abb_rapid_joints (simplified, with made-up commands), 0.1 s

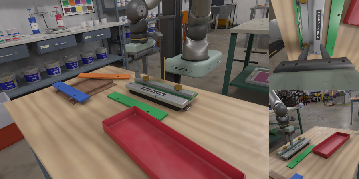R joints 52 32 -46 103 27 57 65, 67 -499 97, 0 0 -100, 9 -100 0, 41. Torso joints 335. Base. Camera 512 -961 341, -66 61 -44, 71 70 -9
MoveAbsJ [51.7,32.0,-46.4,103.4,27.5,56.6,65.2], v10, fine, tool0;
g_MoveTo 41.4;
Set_torso [335.1];
Set_base [0.0,0.0,0.0];

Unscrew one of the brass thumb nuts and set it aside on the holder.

MoveAbsJ [46.5,32.6,-53.6,106.8,31.4,56.6,87.8], v300, fine, tool0;
Set_base [-0.2,0.0,0.0];
